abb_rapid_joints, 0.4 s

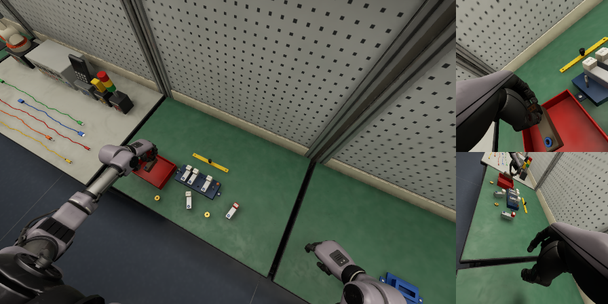R joints -17 16 125 42 -80 -44, 338 -236 1049, 0 0 -100, 57 82 0, 21, tips 15 21 124, 23 72 125, 5 43 74, -11 40 66, -27 37 59. L joints -10 38 79 47 -35 -11, 400 536 944, 1 0 -100, -100 -1 -1, 17, tips 15 -29 124, 22 -61 125, 5 -61 125, -12 -43 56, -28 -40 51. Torso joints 714. Base. Camera 215 29 1806, 39 21 -90, 47 -88 0
T_ROB_R: MoveAbsJ [-17.0,15.7,124.6,41.8,-80.0,-44.4], vmax, fine, tool0;
T_ROB_R: g_MoveTo 21.1;
T_ROB_R: Set_thumb [14.9,21.2,124.4];
T_ROB_R: Set_index [22.7,71.6,125.5];
T_ROB_R: Set_middle [5.0,43.1,73.9];
T_ROB_R: Set_ring [-11.3,40.3,65.7];
T_ROB_R: Set_little [-27.0,37.3,59.4];
T_ROB_L: MoveAbsJ [-10.1,38.3,79.3,47.0,-34.6,-11.1], vmax, fine, tool0;
T_ROB_L: g_MoveTo 17.1;
T_ROB_L: Set_thumb [15.4,-29.1,124.1];
T_ROB_L: Set_index [21.7,-61.4,125.3];
T_ROB_L: Set_middle [5.0,-61.0,125.5];
T_ROB_L: Set_ring [-11.8,-43.2,55.9];
T_ROB_L: Set_little [-27.7,-40.1,51.0];
Set_torso [713.8];
Set_base [0.0,0.0,0.0];

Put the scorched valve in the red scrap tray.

T_ROB_R: MoveAbsJ [-16.9,15.9,124.6,41.9,-80.0,-44.3], vmax, fine, tool0;
T_ROB_R: g_MoveTo 21.0;
T_ROB_R: Set_thumb [14.6,21.1,124.4];
T_ROB_R: Set_index [22.2,71.0,125.4];
T_ROB_R: Set_middle [5.0,43.2,73.5];
T_ROB_R: Set_ring [-11.6,40.5,65.1];
T_ROB_R: Set_little [-27.0,37.3,59.5];
T_ROB_L: MoveAbsJ [-8.4,36.8,76.4,47.4,-34.2,-14.3], vmax, fine, tool0;
T_ROB_L: g_MoveTo 2.3;
T_ROB_L: Set_thumb [16.2,-45.6,119.1];
T_ROB_L: Set_index [20.9,-53.9,123.0];
T_ROB_L: Set_middle [5.0,-52.5,122.1];
T_ROB_L: Set_ring [-11.6,-42.4,55.7];
T_ROB_L: Set_little [-27.5,-40.2,50.9];
Set_base [0.0,0.1,0.0];
